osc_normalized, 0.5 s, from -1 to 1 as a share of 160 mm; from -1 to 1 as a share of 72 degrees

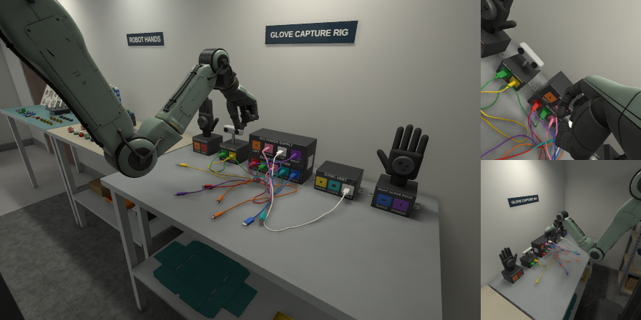R 624 -72 213, 2 -18 -98, 100 6 1, 0, tips 18 47 128, 29 66 130, 8 52 89, -14 48 79. Base. Camera -70 -559 467, 74 53 -40, 59 -81 1

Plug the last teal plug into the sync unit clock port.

[-0.082, -0.441, -0.086, 0.135, -0.022, -0.317, 0.83, 0.017, -0.077, 0.010, -0.015, 0.072, 0.011, 0.000, 0.000, 0.009, 0.000, 0.000, 0.000, 0.000, 0.000, 0.000]
